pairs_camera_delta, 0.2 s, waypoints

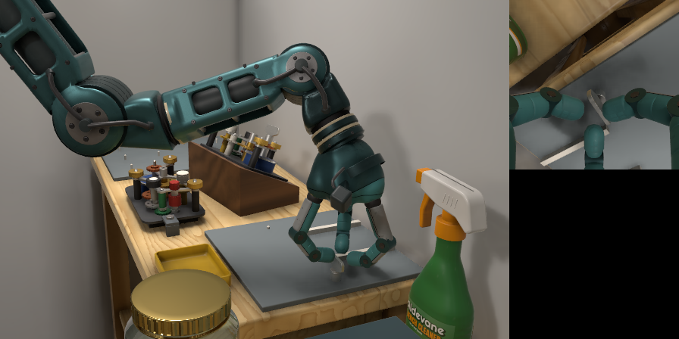R 110 118 729, -1 95 32, -74 -22 63, 20, tips 0 -19 135, 15 9 135, -16 9 135. Base. Camera 379, 1 -95 -32

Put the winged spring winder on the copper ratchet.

position x=+0 y=+10 z=+3 rotation rx=+0.3 ry=+0.1 rz=-0.3 grip=-1 thumb thumb_x=+0 thumb_y=+1 thumb_z=+0 index index_x=+0 index_y=+0 index_z=+1 middle middle_x=+0 middle_y=+0 middle_z=+1 | base forward=+0 left=+0 turn_left=+0.0
